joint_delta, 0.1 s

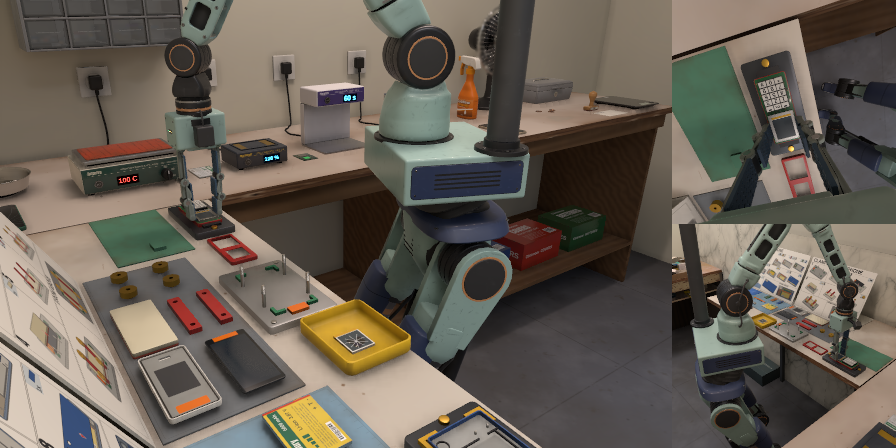R joints 0 30 -9 122 10 29 51, 432 -58 45, 0 0 -100, -93 -37 0, 40. Torso joints 398. Base. Camera 374 976 414, -18 -91 -38, -98 20 0

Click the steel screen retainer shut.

R498497499503499497501510 B500500500
